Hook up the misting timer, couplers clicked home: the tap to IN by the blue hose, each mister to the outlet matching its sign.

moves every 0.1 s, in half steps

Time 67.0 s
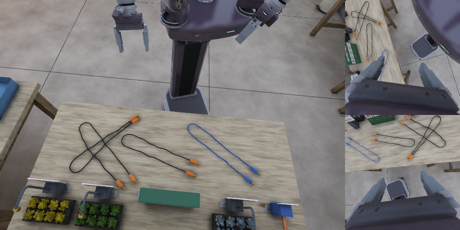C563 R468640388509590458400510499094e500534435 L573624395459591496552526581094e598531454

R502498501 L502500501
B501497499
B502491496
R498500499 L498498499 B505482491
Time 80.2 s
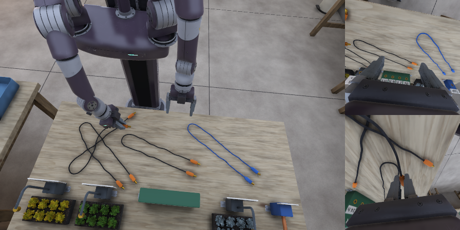C563 R448709333540592495511500599014e416596369 L516683340496594466599500490094e511561376

R442480432500568500500
R442486434500568500500
R442490434500568500500
R440494432498568500500
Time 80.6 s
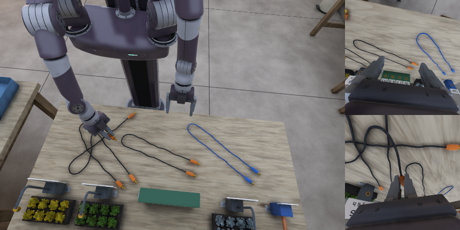C563 R435707318533592477558500582014e411594367 L516683340497594466599500490094e511561376

R440498434498568500500
R438502434500568500500
R438504434500568500500
R438508434498568500500
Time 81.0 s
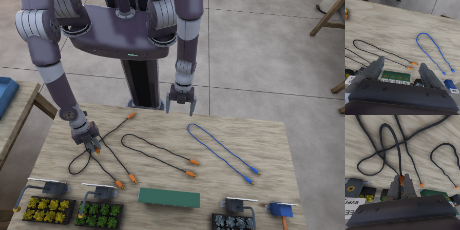C563 R422708303518592464590499543014e408595362 L516683340497594466599500490094e511561376

R440508438498568500500
R444510443500562502500
R453510451500552502500
R464508464498540500500
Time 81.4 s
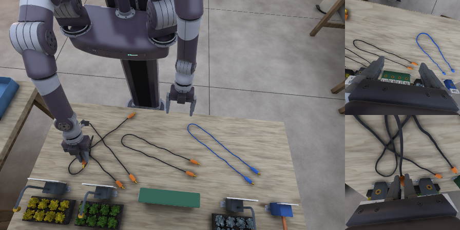C563 R411710292501592460600500502014e407597351 L516683340497594466599500490094e511561376

R474504476498528500500
R487500487500516500500
hold
hold
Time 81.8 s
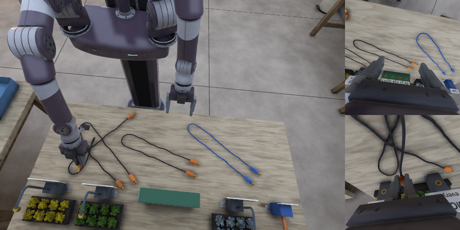C563 R409711289497592460600500491014e407597347 L516683340497594466599500490094e511561376

hold
R498498502
hold
R490500501
R474504496
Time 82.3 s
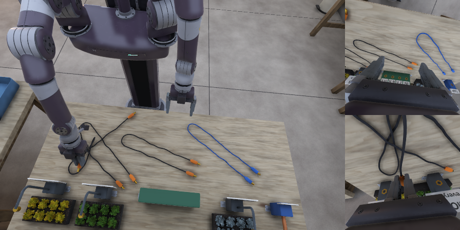C563 R407711289497592460600500492014e407597347 L516683340497594466599500490094e511561376

R455506491498500502500
R445508489
R441506488
R441506488
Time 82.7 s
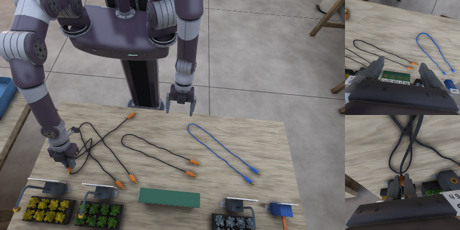C563 R396713286497592460600500492014e400600345 L516683340497594466599500490094e511561376

R445508489
R453506493
R468502494
R484500499
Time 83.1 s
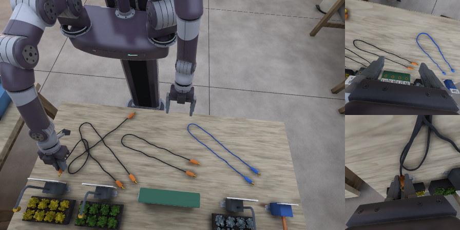C563 R387714284497592460600500492014e393601343 L516683340497594466599500490094e511561376

hold
hold
R500498502500498500500
R500498502
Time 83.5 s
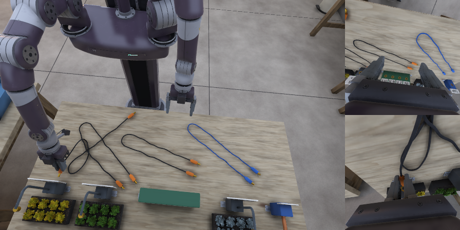C563 R387714284497592460600500493014e393602343 L516683340497594466599500490094e511561376

hold
hold
hold
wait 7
Re502504506
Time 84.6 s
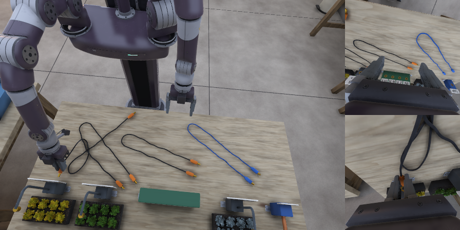C563 R387714284497592460600500493014e393602343 L516683340497594466599500490094e511561376

Re503506508
Re503510512
R498498502e500500496
R494498492500502500500
